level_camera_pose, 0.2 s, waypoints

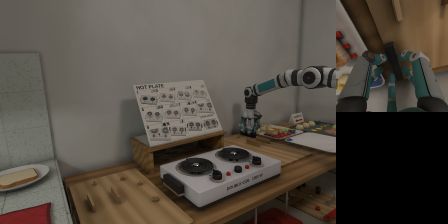R 506 403 1405, -2 100 5, -76 -5 65, 45, tips 0 -29 147, 31 -9 147, 19 26 147, -18 24 147, -30 -10 146. Base. Camera 446, -1 18 98, 100 5 0
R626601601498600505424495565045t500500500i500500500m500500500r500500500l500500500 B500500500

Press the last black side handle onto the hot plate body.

R626601601498600505425495565038t500506499i500499499r504495499l504501500
